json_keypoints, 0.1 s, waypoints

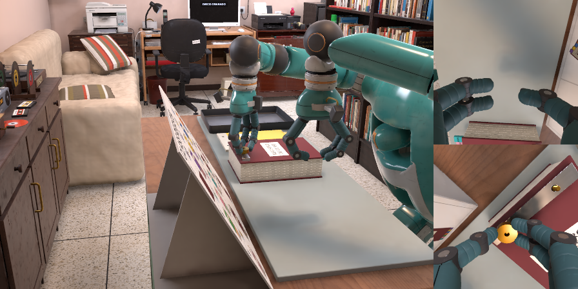R 579 6 96, 0 -1 -100, -72 -69 0, 18, tips 0 -18 144, 12 15 146, -12 18 146. L 509 248 147, -1 0 -100, 100 -9 -1, 27, tips 0 23 129, 12 -21 130, -12 -21 130. Base. Camera 932 1011 488, -26 -90 -34, -96 27 0
{"right": {"points": [579.2, 6.8, 216.2, 593.0, 19.2, 96.2, 565.6, -6.8, 96.3], "thumb": [0.0, -18.4, 144.3], "index": [11.5, 14.8, 145.7], "middle": [-11.5, 18.0, 146.0]}, "left": {"points": [510.7, 247.2, 266.8, 532.9, 245.6, 146.6, 485.7, 249.9, 147.1], "thumb": [0.0, 23.1, 129.5], "index": [11.5, -21.5, 130.5], "middle": [-11.5, -21.5, 130.5]}, "base": [0.0, 0.0, 0.000]}

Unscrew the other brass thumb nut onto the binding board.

{"right": {"points": [580.2, 5.7, 216.8, 601.2, 4.3, 96.7, 558.5, 6.3, 96.8], "thumb": [0.0, -20.3, 144.3], "index": [11.5, 17.8, 145.7], "middle": [-11.5, 20.0, 145.9]}, "left": {"points": [509.0, 247.5, 266.5, 531.9, 245.1, 146.4, 485.1, 249.9, 146.6], "thumb": [0.0, 23.1, 129.4], "index": [11.5, -22.3, 130.7], "middle": [-11.5, -22.3, 130.7]}, "base": [0.0, 0.1, 0.000]}
